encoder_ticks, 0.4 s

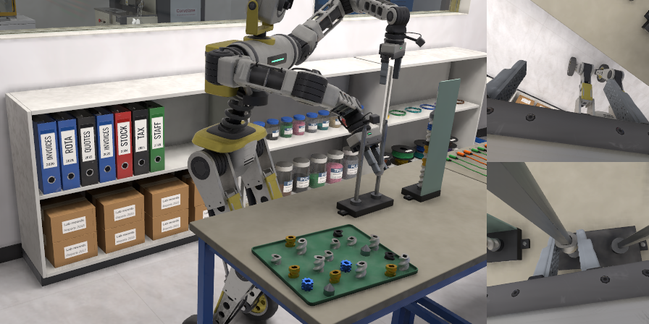R joints 89 4 -112 95 -133 84 117, 492 9 121, 65 -17 -74, -26 -97 0, 25. L joints -20 126 29 110 123 -83 33, 378 317 333, 0 0 -100, 0 -100 0, 110. Torso joints 406. Base. Camera 1030 -1572 741, -51 78 -36, 83 56 4
3059,2090,772,3129,532,3008,3380,25,1824,3478,2374,3297,3448,1101,2421,110,406,0,0,2048

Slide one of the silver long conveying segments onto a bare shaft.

2985,2066,720,3065,467,2963,3411,0,1825,3479,2375,3296,3449,1100,2421,110,405,0,0,2048
